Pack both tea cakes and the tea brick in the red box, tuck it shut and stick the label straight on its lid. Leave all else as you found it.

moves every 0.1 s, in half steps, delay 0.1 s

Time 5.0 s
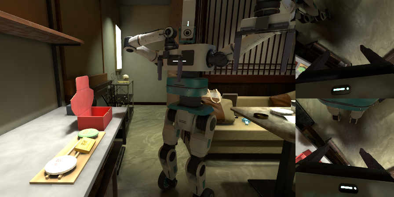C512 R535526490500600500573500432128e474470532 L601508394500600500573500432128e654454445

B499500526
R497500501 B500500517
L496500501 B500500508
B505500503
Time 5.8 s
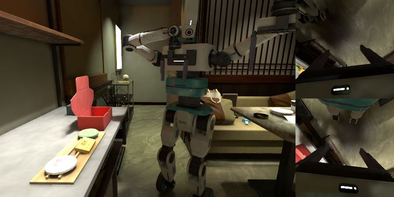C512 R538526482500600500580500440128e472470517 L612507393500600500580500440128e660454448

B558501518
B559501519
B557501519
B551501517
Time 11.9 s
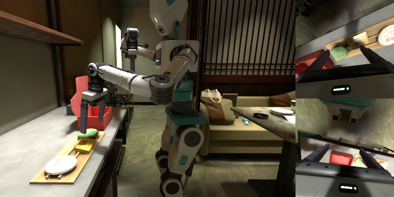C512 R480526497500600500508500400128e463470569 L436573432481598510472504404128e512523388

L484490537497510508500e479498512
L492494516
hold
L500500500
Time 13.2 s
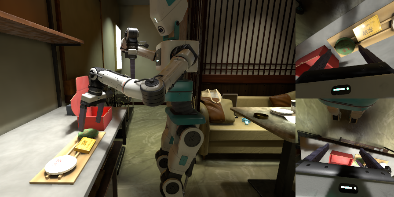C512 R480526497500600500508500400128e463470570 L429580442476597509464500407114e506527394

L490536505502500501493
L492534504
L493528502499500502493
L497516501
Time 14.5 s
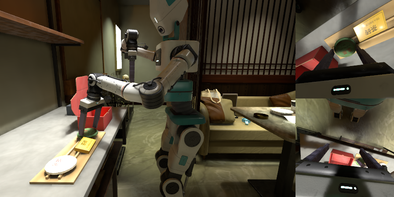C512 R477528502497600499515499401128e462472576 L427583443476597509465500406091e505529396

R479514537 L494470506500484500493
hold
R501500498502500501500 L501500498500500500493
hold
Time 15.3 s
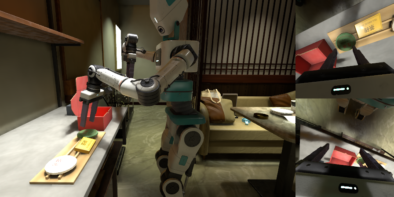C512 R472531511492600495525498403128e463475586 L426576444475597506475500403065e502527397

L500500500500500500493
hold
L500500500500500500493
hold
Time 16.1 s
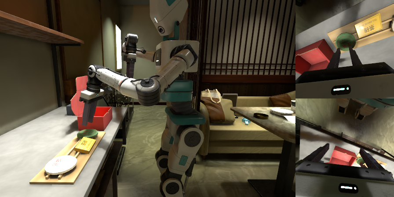C512 R472531510492600496525498403128e463475586 L426576444475597506475500403037e502527397

L500500500500500500493
hold
L500500500500500500493
hold
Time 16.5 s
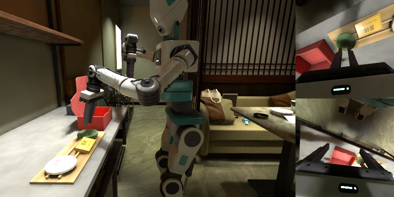C512 R472531510492600496525498403128e463475586 L426576444475597506475500403023e502527397

L500500500500500500494
hold
L500500500500500500497
hold
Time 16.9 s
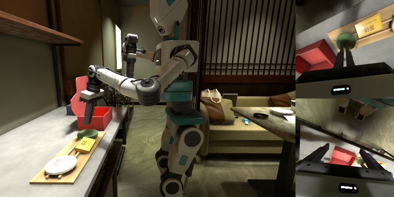C512 R472531510492600496525498403128e463475586 L426576444475597506475500403009e502527397

R495504509499496502500 L501502498500500500540
R484510530498488506500 L503504497500500500540
R472518554495482509500 L505504497500502500540
R462524570494476513500 L506504496500502500540
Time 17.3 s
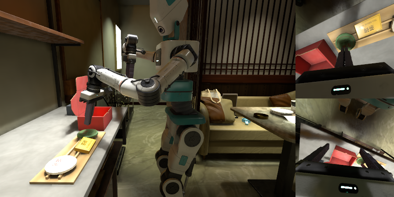C512 R471532513490599495529498404128e464476590 L426576444475597506475500403003e503527397

R458528577495474515500 L506506494500502500540
R458528577495472515500 L506508494500502500540
R458526577495472515500 L506508494500502500540
R457526578495472515500 L506506494500502500540
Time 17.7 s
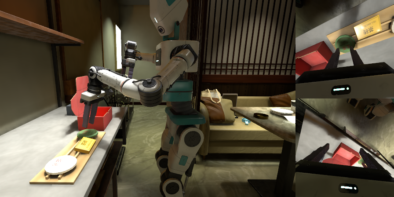C512 R462538529482597487547497412128e472485612 L427577443475596507473500404043e505527396

R462524572496474513500 L506504494500500500540
R468520557496480511500 L506504496500500500540
R479514539499486508500 L503504499500502500532
R489508522501494504500
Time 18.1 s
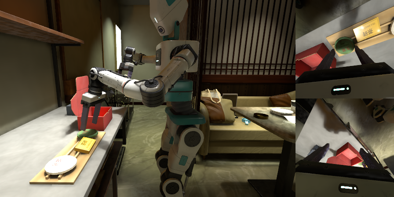C512 R453543545475595478563499422128e488492631 L429579442475596507473500404083e506527394

R496502507499498502500
hold
hold
hold
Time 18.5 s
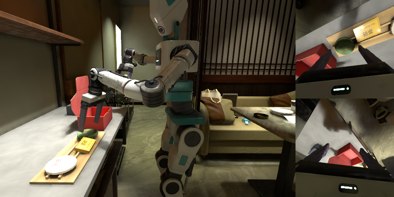C512 R452544547474594477566500425128e492492634 L429579442475596507472500404113e506528394

hold
L498510499500508500500
L496524501500514500500
L494534500501512498500
L491536503
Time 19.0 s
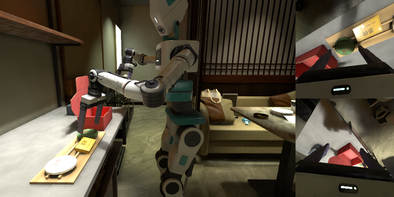C512 R452544547474594477566500425128e491492633 L428581442475597508467500406113e507528395

L491532503
L493528502499500502493
L496518501
L497508501
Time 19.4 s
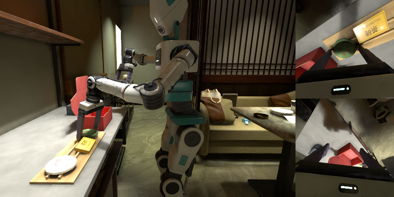C512 R452544547474594477566500425128e491492633 L427589442476597509465500406113e506530396

hold
L500502500500500500493
hold
L500500500500500500493
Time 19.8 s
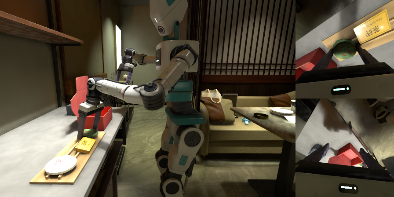C512 R452544547474594477566500425128e491492633 L426590442476597509465500406100e506531397

hold
hold
L502470501
L502438501500496500493
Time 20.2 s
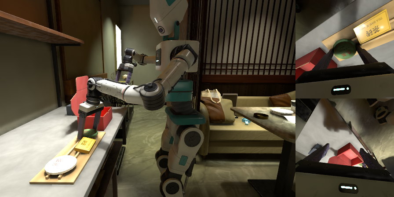C512 R452544547474594477566500425128e491492633 L426590442476597509465500406098e506531397

L496432505500486500504
L492442510500476500500
L491454516500470500500
L489462522500468500500
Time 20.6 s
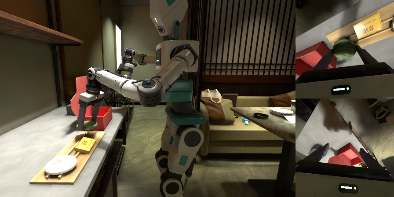C512 R452544547474594477566500425128e491492633 L426577443475597507474500403097e503528397

L490470537500472500500
L494478555500478500500
L498486575500486500500
L501492591500494500500
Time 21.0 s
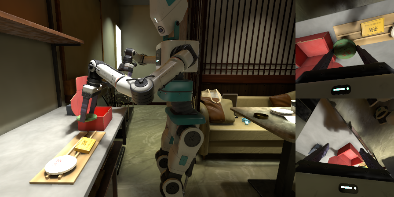C512 R452544547474594478566500425128e491492633 L424570451474597501495500400097e496528404

L503498600
L505500607e461502567
L506500609502500501500
L505500605
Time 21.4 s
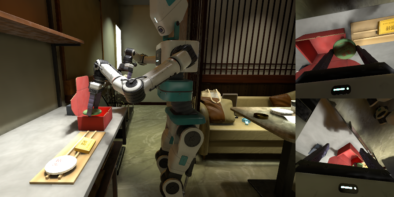C512 R452544547474594478566500425128e491492633 L424569476474597500498500400097e485529422

L505502586
L504500565
L501498536
L500500513
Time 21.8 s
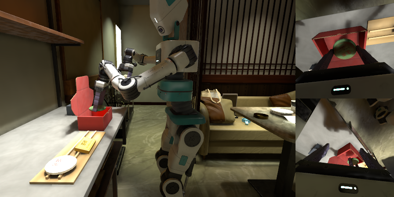C512 R452544547474594478566500425128e491492633 L425569492474597500498500400097e481529432

L501500503
hold
hold
hold
L492530499
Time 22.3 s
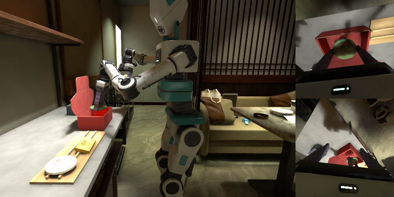C512 R452544547474594477566500425128e491492633 L425569494474597501498500400097e481529434

L485560499
L481576500
L481580500
L484572499
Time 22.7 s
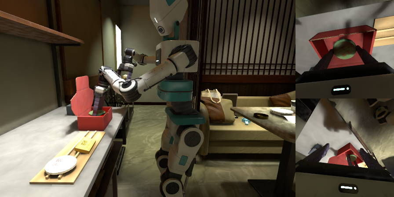C512 R452544547474594477566500425128e491492633 L423580494474597501498500400097e483533434

L489556501499500502514
L494534500e503506503
L498518499e501500498
hold
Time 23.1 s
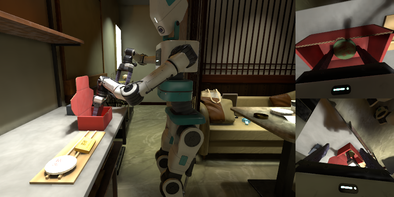C512 R452544547474594477566500425128e491492633 L420593494474597500498500400097e485536436

hold
hold
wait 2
L506468500
L513436500
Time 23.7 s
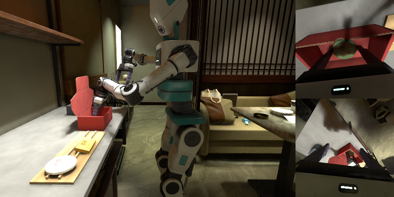C512 R452544547474594477566500425128e491492633 L420594494474596500498500400111e485536436

L515414501
L516408495
L516418478
L511440455
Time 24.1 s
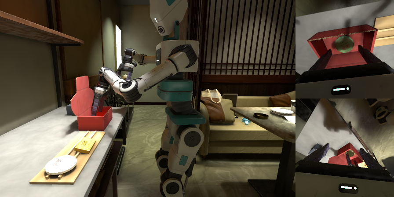C512 R452544547474594477566500425128e491492633 L423577494473596501498500400111e482532434

L502468429
L497490408e521490429
L496502398
L497502396
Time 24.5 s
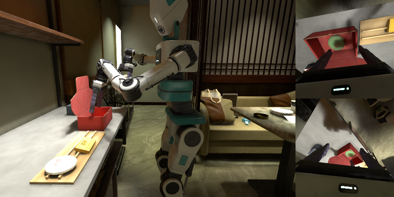C512 R452544547474594477566500425128e491492633 L424568479473596500498500400111e485529422

L499504396
L497504396
L497504394
L501508395
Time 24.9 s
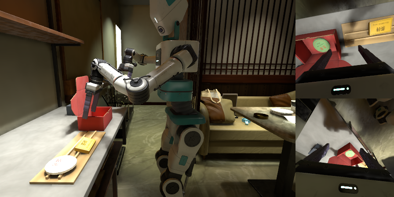C512 R452544547474594477566500425128e491492634 L424569456473596501498500400111e494528407

L503510396
L505512396
L505512396
L507514395
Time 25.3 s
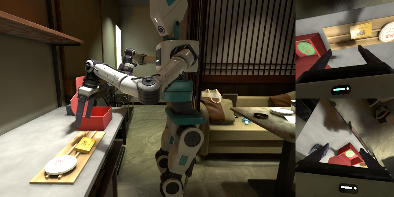C512 R452544547474594477566500425128e491492633 L425571430474596501498500400111e507525392

L509516396
L509516396
L509516396e535478471
L509514398e529478476
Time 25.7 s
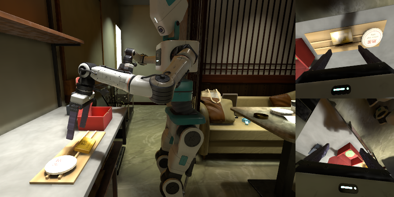C512 R452544547474594477566500425128e491492633 L426574409474596501498500400111e515522387

L509516398e527484482
L508516399e521488486
L507512416
L506508439
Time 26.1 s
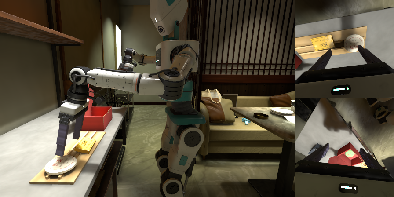C512 R452544547474594477566500425128e491492633 L428578387474597501498500400111e521518382

L503504465
L500502487
hold
hold
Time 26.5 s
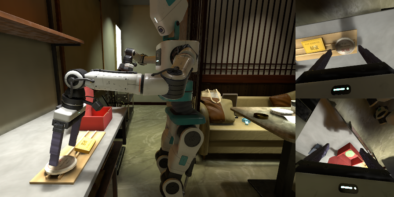C512 R452544547474594477566500425128e491492633 L429579378474596501498500400111e522517381

hold
L494524498
L488546498
L487550500
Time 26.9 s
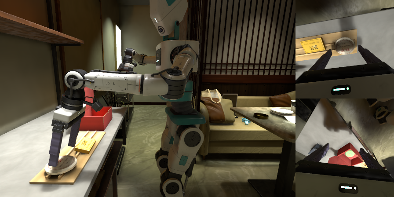C512 R452544547474594477566500425128e491492633 L428581378473596500498500400111e521518382

L488540498500500500493
L494524498
L498510499
L500502500500500500493
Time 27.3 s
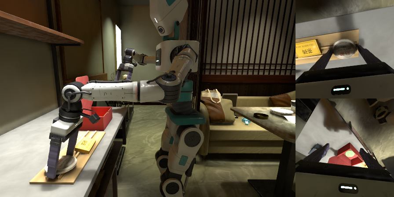C512 R452544547474594477566500425128e491492633 L426589378474597501498500400104e519522384

hold
L500500500500498500493
hold
L500500500500500500493
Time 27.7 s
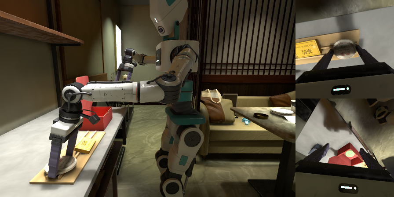C512 R452544547474594477566500425128e491492633 L426590378474597501499500400098e519522385

hold
hold
L501470503
L502442507
L500440532
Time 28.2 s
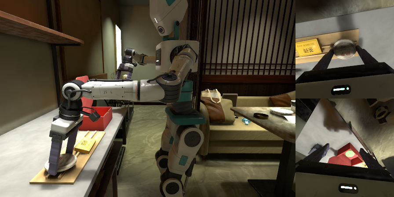C512 R452544547474594478566500425128e491492633 L426585378474596500499500400097e519521384

L499458561
L496472583
L496480596
L496484602
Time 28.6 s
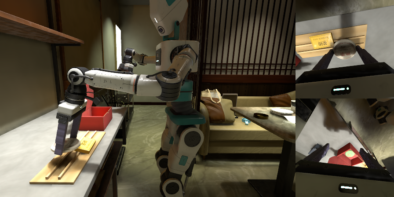C512 R452544547474594478566500425128e491492633 L426577392474596500499500400097e518520384

L495484604e471508518
L495484604
L494484599
L496484602
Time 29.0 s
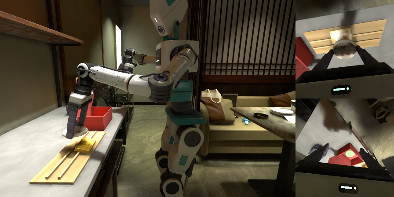C512 R452544547474594478566500425128e491492633 L424573418474597500499500400097e510523389

L496484602
L498486602
L498488602
L500492601
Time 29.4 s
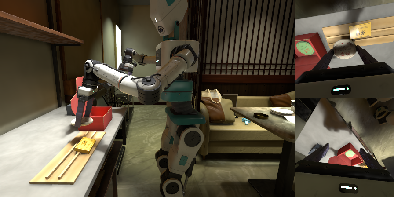C512 R452544547474594478566500425128e491492633 L424570437474597500499500400097e503525396

L500494601
L502496602
L504498602e458504558
L504500602
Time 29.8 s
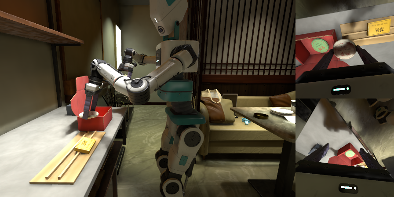C512 R452544547474594478566500425128e491492633 L424569460474597500499500400097e493528408

L504500602
L504500602
L505500599
L504500583
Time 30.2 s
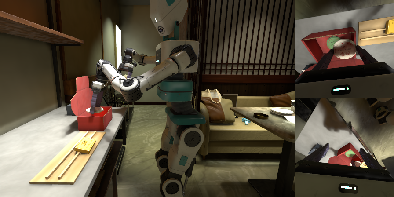C512 R452544547474594478566500425128e491492633 L425569483474597500499500400097e484529423

L503500560
L502500532
L502500513
hold
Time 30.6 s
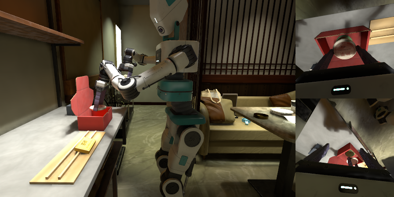C512 R452544547474594477566500425128e491492633 L425569494474597500499500400097e481529433

hold
hold
L494524500
L485552501
L478568501
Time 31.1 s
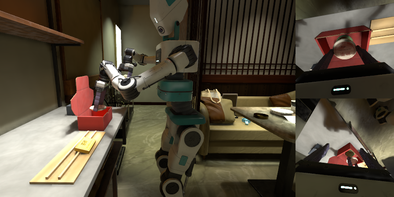C512 R452544547474594477566500425128e491492633 L425571494474597501499500400097e481530434

L478570501
L485560501
L492544499500500500514
L496524499
